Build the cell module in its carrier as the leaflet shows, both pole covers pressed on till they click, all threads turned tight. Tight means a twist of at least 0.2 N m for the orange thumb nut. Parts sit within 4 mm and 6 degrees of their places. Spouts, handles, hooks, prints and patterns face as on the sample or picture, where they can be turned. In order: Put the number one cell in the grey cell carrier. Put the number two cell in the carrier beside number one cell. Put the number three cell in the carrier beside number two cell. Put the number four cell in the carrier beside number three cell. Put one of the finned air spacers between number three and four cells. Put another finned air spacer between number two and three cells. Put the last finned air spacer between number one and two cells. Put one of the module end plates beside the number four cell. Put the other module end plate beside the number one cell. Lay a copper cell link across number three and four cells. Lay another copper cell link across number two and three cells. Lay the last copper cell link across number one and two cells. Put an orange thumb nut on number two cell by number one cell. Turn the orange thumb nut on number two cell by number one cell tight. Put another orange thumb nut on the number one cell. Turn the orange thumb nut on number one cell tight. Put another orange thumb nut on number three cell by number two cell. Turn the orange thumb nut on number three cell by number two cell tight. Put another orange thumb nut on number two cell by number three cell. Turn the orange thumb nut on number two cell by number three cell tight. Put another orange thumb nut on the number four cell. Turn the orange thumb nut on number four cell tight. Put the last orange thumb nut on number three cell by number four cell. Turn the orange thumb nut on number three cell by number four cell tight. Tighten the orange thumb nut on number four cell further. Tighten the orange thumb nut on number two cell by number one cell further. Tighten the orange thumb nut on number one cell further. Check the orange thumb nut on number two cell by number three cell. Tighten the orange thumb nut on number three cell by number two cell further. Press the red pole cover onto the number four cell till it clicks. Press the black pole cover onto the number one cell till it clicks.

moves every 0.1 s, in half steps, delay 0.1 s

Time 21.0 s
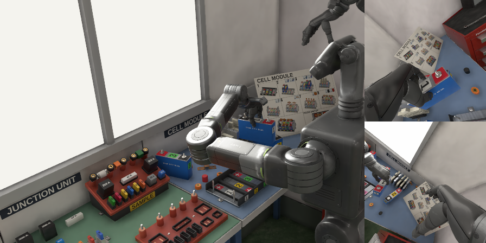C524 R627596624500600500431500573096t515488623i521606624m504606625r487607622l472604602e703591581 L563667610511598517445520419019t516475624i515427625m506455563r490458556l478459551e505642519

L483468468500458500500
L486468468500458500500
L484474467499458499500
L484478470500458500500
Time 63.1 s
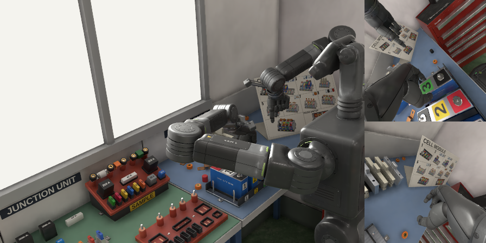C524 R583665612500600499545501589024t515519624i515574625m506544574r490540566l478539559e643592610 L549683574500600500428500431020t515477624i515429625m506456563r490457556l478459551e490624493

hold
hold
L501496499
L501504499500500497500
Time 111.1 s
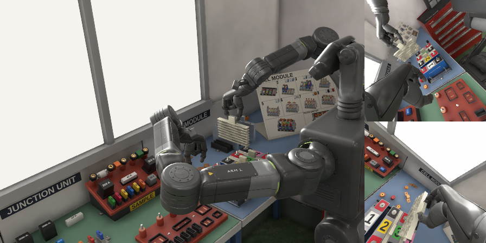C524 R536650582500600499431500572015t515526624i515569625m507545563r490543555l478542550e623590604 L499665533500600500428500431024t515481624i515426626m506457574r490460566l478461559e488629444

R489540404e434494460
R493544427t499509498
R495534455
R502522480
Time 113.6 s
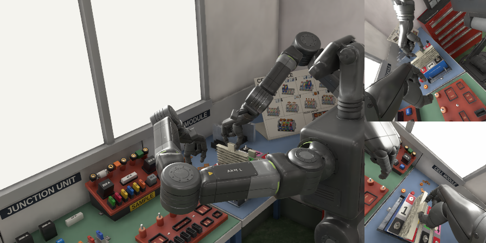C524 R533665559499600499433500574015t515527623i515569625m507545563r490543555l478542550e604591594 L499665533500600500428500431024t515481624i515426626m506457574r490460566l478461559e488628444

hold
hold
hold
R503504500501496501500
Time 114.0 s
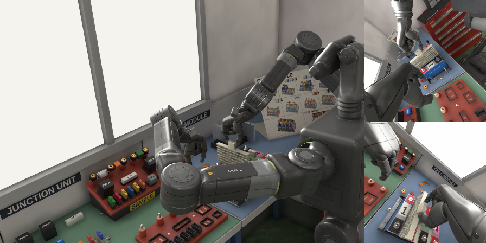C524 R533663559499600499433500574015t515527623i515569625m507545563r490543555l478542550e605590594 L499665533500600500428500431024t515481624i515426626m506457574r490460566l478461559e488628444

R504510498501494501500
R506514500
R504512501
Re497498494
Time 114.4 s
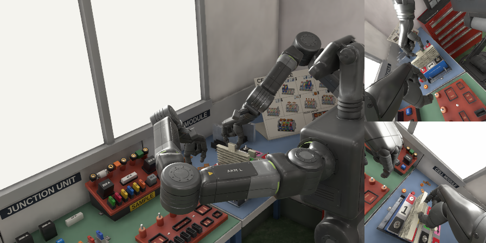C524 R533665559499600500431500572015t515527624i515569625m507545563r490543555l478542550e605591595 L499665533500600500428500431024t515481624i515426626m506457574r490460566l478461559e488628444

hold
hold
R504498498
hold
R503508500
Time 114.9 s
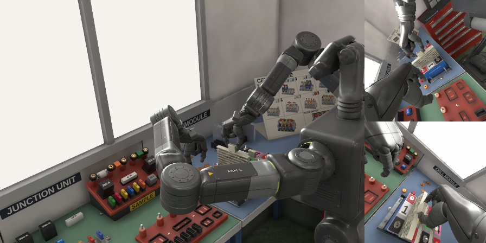C524 R533666559499600499431499572015t515527624i515569625m507545563r490543555l478542550e605591594 L499665533500600500428500431024t515481624i515426626m506457574r490460566l478461559e488629444

R504524501499500501500
R504542501
R506554503499500504500
R506558503499500504500
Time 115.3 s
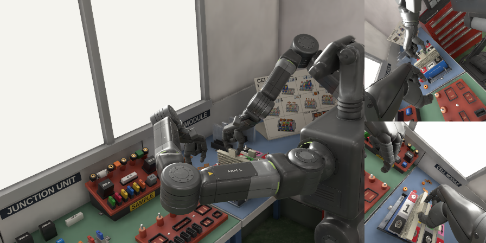C524 R533672559498600499431500572015t515527623i515569625m507545563r490543555l478542550e603593595 L499665533500600500428500431024t515481624i515426626m506457574r490460566l478461559e488629444

R506556503497500503500e483528507
R504546501497500503500t500508498i502490498e486522504
R504532501
R503518500
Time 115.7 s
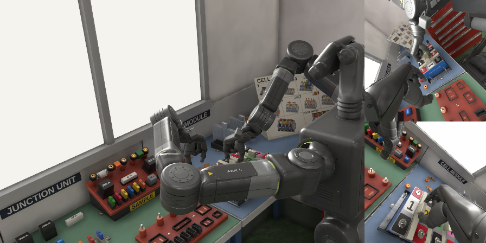C524 R533683560496600497431499572015t515526624i516569625m507545563r490543555l478542550e600599596 L499665533500600500428500431024t515481624i515426626m506457574r490460566l478461559e488629444

R503506500
hold
hold
Rt500504499i500495499
Rt501500500i500499500
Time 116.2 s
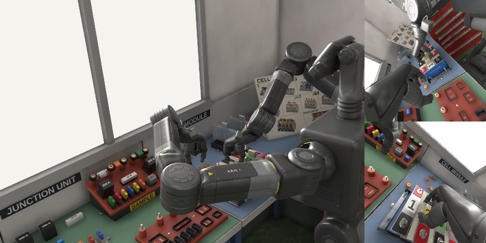C524 R534685560496600497431499572016t515526624i516569625m507545563r490543555l478542550e599601597 L499665533500600500428500431024t515481624i515426626m506457574r490460566l478461559e488629444

Rt500499500i500501500
Rt500499500i500502500
Rt500499500
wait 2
Rt500498500m500499503r500498502l500498502
Ri500501500m500499506r500499503l500499503
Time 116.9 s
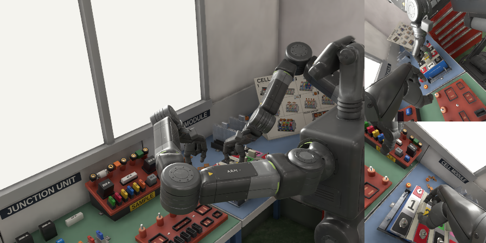C524 R534684560496600497431499572019t515524624i515571625m507545563r490543555l478542550e599601597 L499665533500600500428500431024t515481624i515426626m506457574r490460566l478461559e488629444

Rt500497501i500502501r500498507l501498506
Rm500500506r500500505l501499503
R503494500m500500506r500499503l500500502
R503474500r500500502l500500502
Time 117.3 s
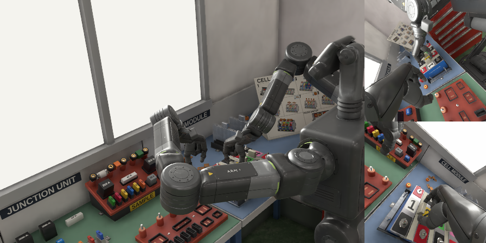C524 R534684560496600497431499572023t515521624i515573626m507544569r490541562l478540556e599601597 L499665533500600500428500431024t515481624i515426626m506457574r490460566l478461559e488629444

R503452506r500500502
R503436530500500500500r500500502
R505436561r500500502l501500502
R505448588501500499500e566484535
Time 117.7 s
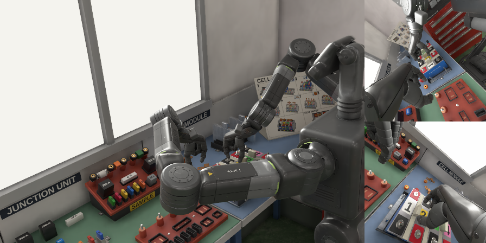C524 R534677562496600498431499572023t515520625i515573626m507544574r490541564l478540557e603597598 L499665533500600500428500431024t515481624i515426626m506457574r490460566l478461559e488629444

R505464605e564496536
R504480609501500499500r500499501l500499501e560504535
R504486612
R503490610501500499500
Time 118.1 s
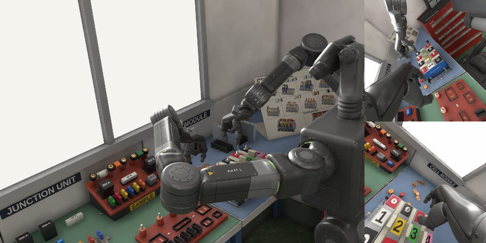C524 R534669581497600498431499572023t515520625i515573626m507544574r490541566l479540559e617596605 L499665533500600500428500431024t515481624i515426626m506457574r490460566l478461559e488629444

R504492612
R506496610501500499500
R506498613e534524522
R506502610501500499500e525522517
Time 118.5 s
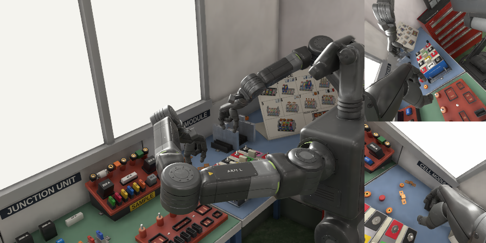C524 R534668604498600498431500572023t515520625i515573626m507544574r490540566l478539560e626601612 L499665533500600500428500431024t515481624i515426626m506457574r490460566l478461559e488629443

R506506610e516522515
R504508609
R504510609503500500500
R506518607
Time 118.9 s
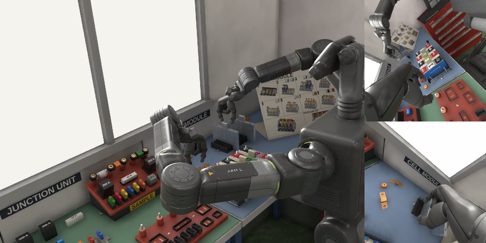C524 R535669626499600499431500572023t515520625i515573626m507544574r490540566l478539560e631605615 L499665533500600500428500431024t515481624i515426626m506457574r490460566l478461559e488629443

R504524603
R504530582
R503534556503500500500
R503520527
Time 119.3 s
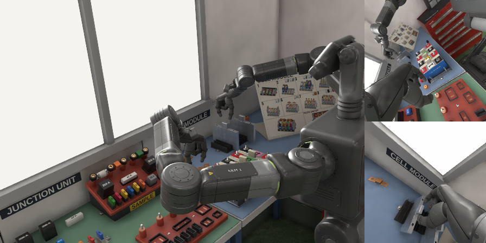C524 R535674646500600499431501572023t515520625i515573626m507544574r490540566l478539560e630613618 L499665533500600500428500431024t515481624i515426626m506457574r490460566l478461559e488629443

R502506507
hold
hold
R503498500
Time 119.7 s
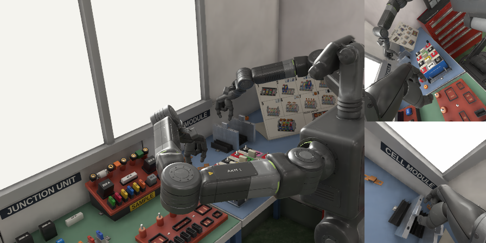C524 R535677650500600500431500572023t515520625i515573626m507544574r490540566l478539560e630615618 L499665533500600500428500431024t515481624i515426626m506457574r490460566l478461559e488629443

R503508500t500497500i499503500
R503524500e494506500
R501538499i500503500e494510500
R501538499
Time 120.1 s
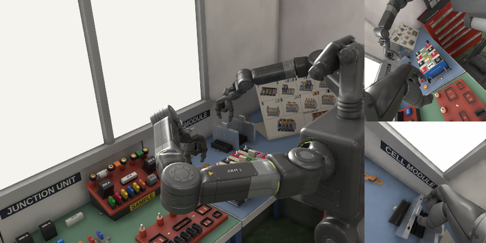C524 R536679650500600500431500572026t515518625i515575626m507544574r490540566l478539560e629616618 L499665533500600500428500431024t515481624i515426626m506457574r490460566l478461559e488629443

R501526499
R503512500
hold
hold
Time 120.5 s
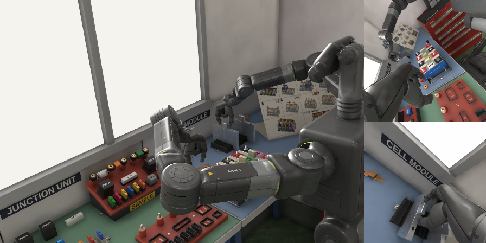C524 R535685650500600500431500572027t515518625i515576626m507544574r490540566l478539560e629618619 L499665533500600500428500431024t515481624i515426626m506457574r490460566l478461559e488629443

Rt500504500i500496500
Rt500510500i500491500
Rt500507500
Rt501508499i501493499r500500499l501500499
Rt501514496i501488496m500500497r500500497l501500497
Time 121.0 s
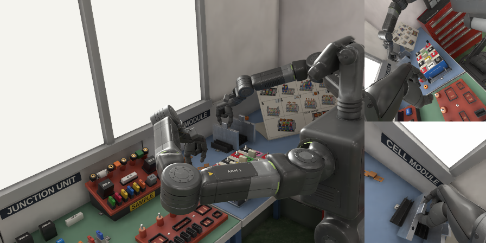C524 R535685650500600500431500572017t515524625i515569626m507544574r490540566l478539560e629618619 L499665533500600500428500431024t515481624i515426626m506457574r490460566l478461559e488629443

Rt502521494i502481494
Rm500500497r500500497l501500497
Rm500500497r500500497l501501497
Rt502520494m500500497
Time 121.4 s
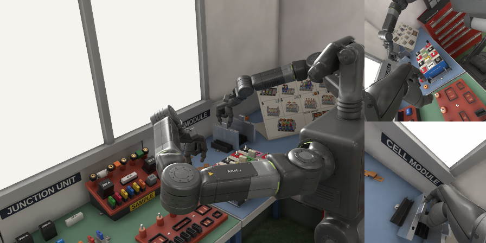C524 R535685650500600500431500572014t515526624i515567625m507544571r490540563l479539557e629618619 L499665533500600500428500431024t515481624i515426626m506457574r490460566l478461559e488629443

Rm500500497r500500497l500500498
Rm500500497l500500498
Ri503481494m500500497r500501497l500500498
R503482500
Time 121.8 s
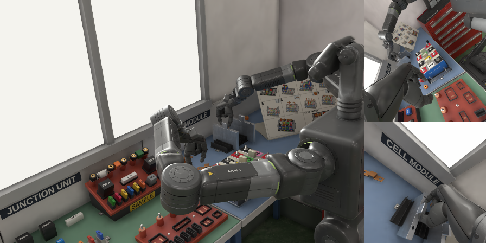C524 R535685650500600500431500572014t515526624i515568625m507544567r490540560l479539554e629618619 L499665533500600500428500431024t515481624i515426626m506457574r490460566l478461559e488629443

R503458500m500500497r500501498l500501499
R504426493
R509400481500500500500e514456491
R521394459m500501499r500501499l500501499e525444487
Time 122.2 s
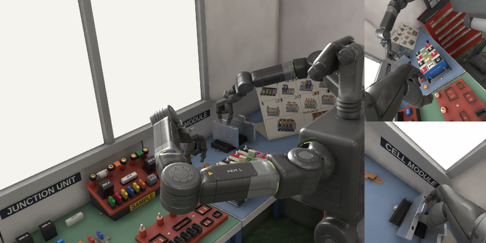C524 R536679650500600500431500572014t515526624i515568625m507544563r490541557l478540552e630616618 L499665533500600500428500431024t515481624i515426626m506457574r490460566l478461559e488629443

R532404437e538446488
R543422420e545454489
R546432410t501519494r499501499e549456488
R549442407e546458485
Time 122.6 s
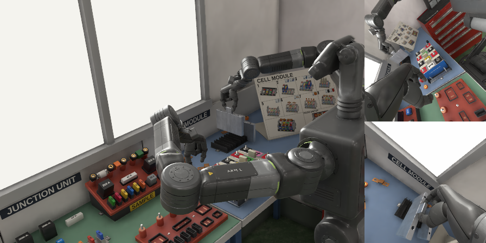C524 R541661639500600500431500572015t515526624i515568625m507545562r490542556l478541551e637605616 L499665533500600500428500431024t515481624i515426626m506457574r490460566l478461559e488629443

R551452401e544462484
R553464397e540468485
R554474395e535472485
R554490395e529476486
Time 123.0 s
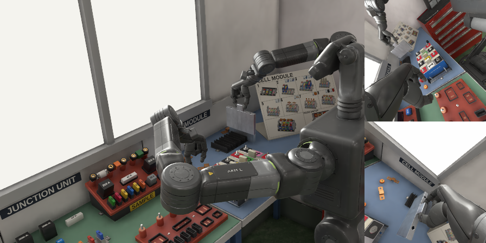C524 R551652619500600501431500572015t515526624i515568625m507545562r490542556l478541551e647598613 L499665533500600500428500431024t515481624i515426626m506457574r490460566l478461559e488629443

R554508395e522482488
R550532402e508490494
R542558417e494498500
R531578439e478510507
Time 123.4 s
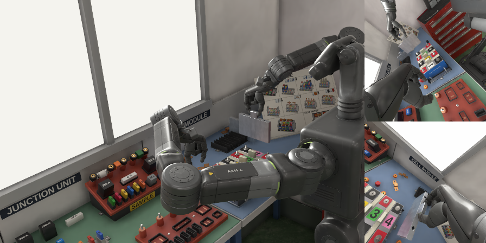C524 R561654599500600501431500572015t515526624i515568625m507545562r490542556l478541551e651594611 L499665533500600500428500431024t515481624i515426626m506457574r490460566l478461559e488629443

R518582465e472520513
R508560485e477520511
R504530496e489512506
Re499502501
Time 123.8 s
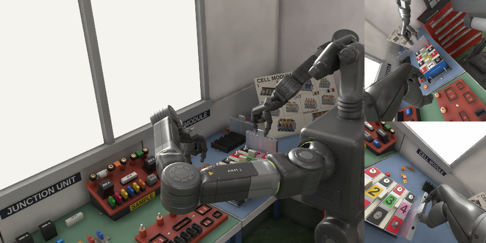C524 R565669591500600500431500572015t515526624i515568625m507545562r490542556l478541551e647597613 L499665533500600500428500431024t515481624i515426626m506457574r490460566l478461559e488629443

hold
hold
R503500497
R501504499500498500500
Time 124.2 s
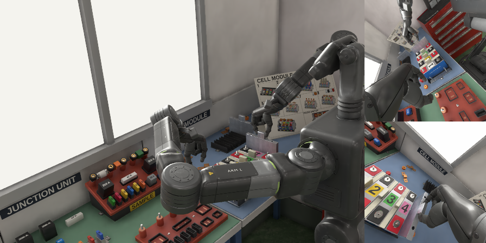C524 R565671590500600500431500572015t515526624i515568625m507545562r490542556l478541551e646597613 L499665533500600500428500431024t515481624i515426626m506457574r490460566l478461559e488629443

R501508499
R501506499
hold
hold
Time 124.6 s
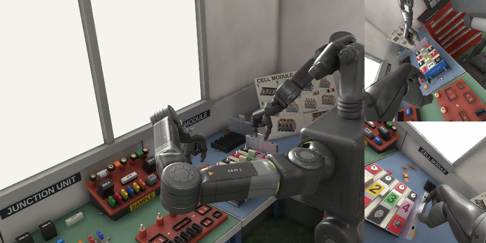C524 R565673590501600500430500572015t515526624i515568625m507545562r490542556l478541551e645598614 L499665533500600500428500431024t515481624i515426626m506457574r490460566l478461559e488629443

hold
R503510500
R503528500
R503542500499500501500
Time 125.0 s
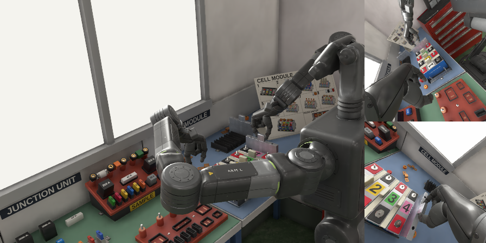C524 R565674590500600500430500572015t515526624i515568625m507545562r490542556l478541551e645599614 L499665533500600500428500431024t515481624i515426626m506457574r490460566l478461559e488629443

R504542501e486524509
R504534501e489516506
R504522498
R503508497
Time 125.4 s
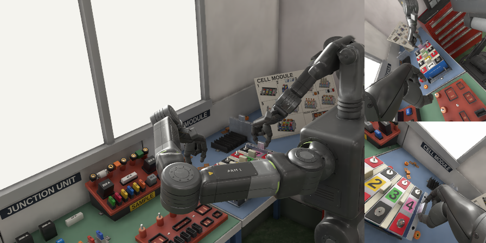C524 R565683590500600499430500572015t515526624i515568625m507545562r490542556l478541551e642603616 L499665533500600500428500431024t515481624i515426626m506457574r490460566l478461559e488629443

hold
hold
R503498500t500515496i503486496
Rt500505499i501495499
Rt500499500i500501500
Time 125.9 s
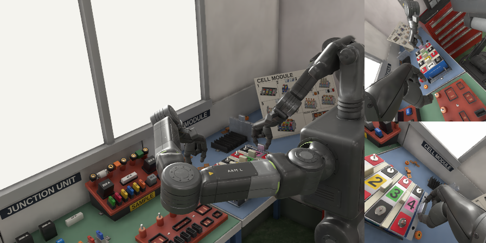C524 R565684590500600500430500571015t515526624i515568625m507545562r490542556l478541551e641604616 L499665533500600500428500431024t515481624i515426626m506457574r490460566l478461559e488629443

Rt500499500i499501500
Rt500498500i499501500
Rt500498500i500502500
R503500500t500497500i500503500
Rt500497500m500500501r500500501
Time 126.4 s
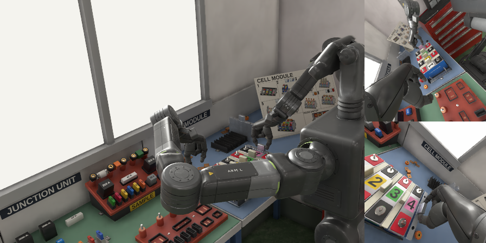C524 R565684590500600500430500572020t515523624i515571625m507545562r490542556l478541551e641604616 L499665533500600500428500431024t515481624i515426626m506457574r490460566l478461559e488629443

Rm500499505r500498503l501498503
Rm500499506r500498506l501498505
Rm499500506r500499504l500499504
Rm499500506r500500502l500500502
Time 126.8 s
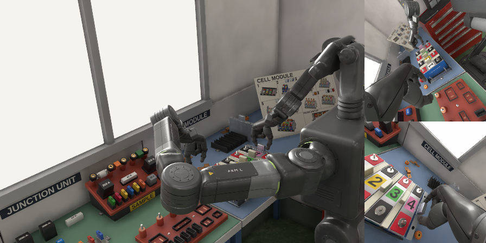C524 R565685590500600500430500572022t514521624i514573625m507544568r490540560l479539555e641604616 L499665533500600500428500431024t515481624i515426626m506457574r490460566l478461559e488629443

Rm500500505r500500502l500500502
Rm500499504
Rm500500502r500500502
Rr500500502l501500502
R501486499r500500502 L503488500
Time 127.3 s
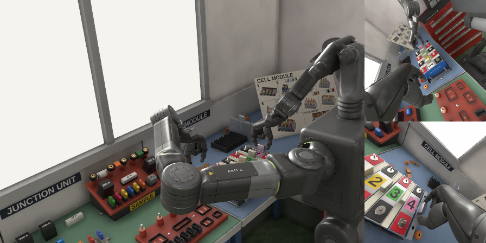C524 R565685590500600500430500572022t514521624i515573625m506543574r490540563l478539557e641604616 L499665533500600500428500431024t515481624i515426626m506457574r490460566l478461559e488629443

R501462499r500500502 L501472501
R499442516l500500501 L489462515
R498432544r500500501 L469468537e494480546
R495440571 L452484556499500501500e491484564
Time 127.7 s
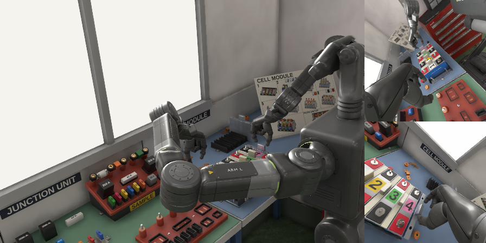C524 R565678591500600500430500571023t514521624i515573625m506543574r490540565l479539559e644602615 L498661534500600500428500431024t515481624i515426626m506457574r490460566l478461559e487627445

R492456592 L447504562e491492570
R491474605 L453520555e492504560
R490480610 L467526537e495504539
R492486608 L483522519
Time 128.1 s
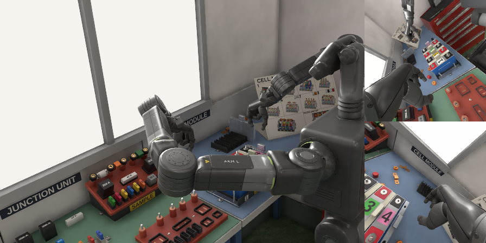C524 R563669608500600499430501571023t514521624i515573625m506543574r490540566l478539559e654602615 L488661545500600499428500431024t515481624i515426626m506457574r490460566l478461559e485626458

R491492605e509514505
R490496607 L501500499
R490500607
R490506607
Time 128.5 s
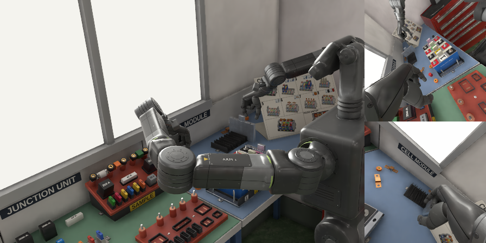C524 R561668630500600499430501571023t515521624i515573625m506543574r490540566l478539559e657605616 L486664548500600500428500431024t515481624i515426626m506457574r490460566l478461559e485626460

R490510607
R489516605e472522510
R491520602e465520509
R492528590
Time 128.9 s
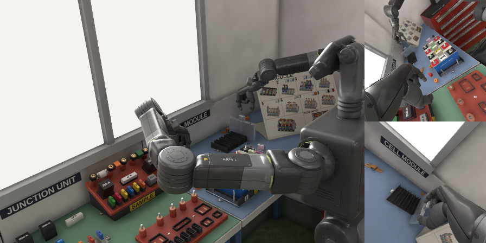C524 R559670651500600499430501571023t515521624i515573625m506543574r490540566l478539559e653610619 L485664548500600500428500431024t515481624i515426626m506457574r490460566l478461559e485626460

R495534565
R498530536
R501514514
hold
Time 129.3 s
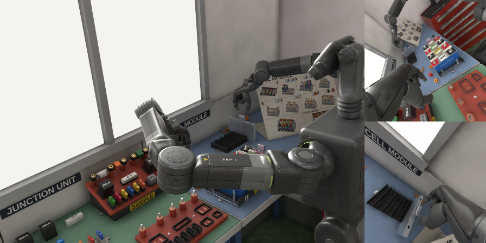C524 R557677666500600499430501571023t514521624i515573625m506543574r490540566l478539559e647615620 L485664548500600500428500431024t515481624i515426626m506457574r490460566l478461559e485626460

hold
hold
hold
hold
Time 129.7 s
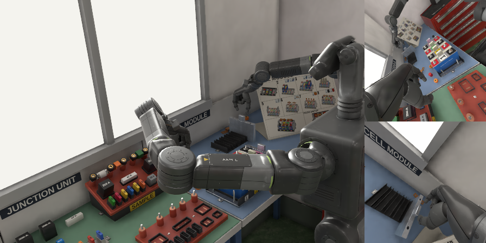C524 R557677666500600500430500571023t515521624i515573625m506543574r490540566l478539559e647616620 L485664548500600500428500431024t515481624i515426626m506457574r490460566l478461559e485626460

R500498497
L501498499
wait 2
R501516499500502500500t500497500i500503500
R501532499 L501498499
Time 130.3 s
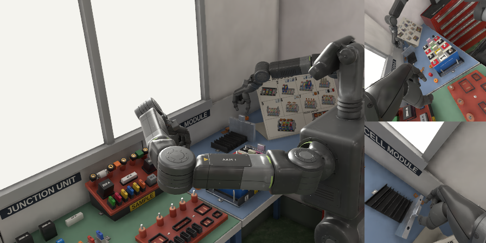C524 R557677666500600500430500571023t515521624i515573625m506543574r490540566l478539559e647616620 L485664548500600500428500431024t515481624i515426626m506457574r490460566l478461559e485626460

R503540497
R501532499
R503520497 L501498499
R501506499
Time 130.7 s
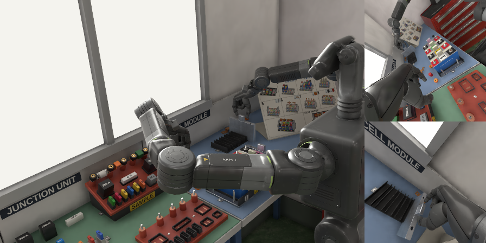C524 R557684666500600499431500572027t514518624i515576625m506544574r490540566l478539559e646618621 L485664548500600500428500431024t515481624i515426626m506457574r490460566l478461559e485626460

hold
R501498499
hold
Rt501506500i501494500
Rt501512500i501489500
Ri500488500
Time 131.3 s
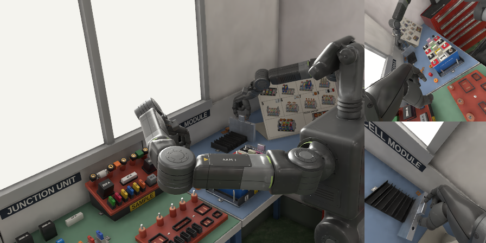C524 R557685666500600499431500572025t515519624i515575625m506544574r490540566l478539559e646619621 L485664548500600500428500431024t515481624i515426626m506457574r490460566l478461559e485626460

Rt500504499i500496499
Rt501510497i501491497m500500497r500500497l501500498
Rt502518495i503484495
Rt502518495i503483495m500500497r500500497l501500497
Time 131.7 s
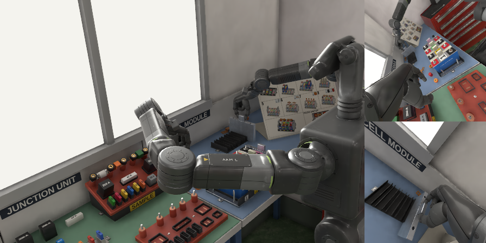C524 R557685666500600499431500572016t515525624i515568625m506544573r490540565l479539559e646619621 L485664548500600500428500431024t515481624i515426626m506457574r490460566l478461559e485626460

Rt501520495i502482495m500500497r500500497
Rm500500497l501500498
Rm500500497r500500497l500500498
Rm500500497l500500498
